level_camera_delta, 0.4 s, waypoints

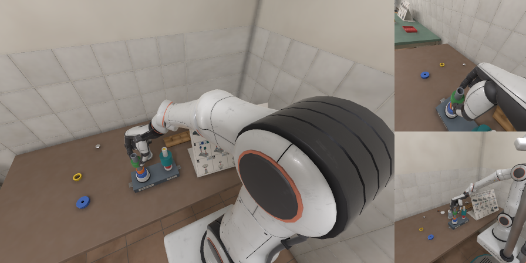R -255 564 389, -21 94 -28, -79 1 61, 21, tips 20 38 177, 22 97 178, 9 64 89, -14 61 79, -31 59 72. Base. Camera 737, 0 71 70, 100 0 0

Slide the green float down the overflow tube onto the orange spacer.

R500538499500500500485t501508498i500493499m500499500r500500500l501500500 B500500500
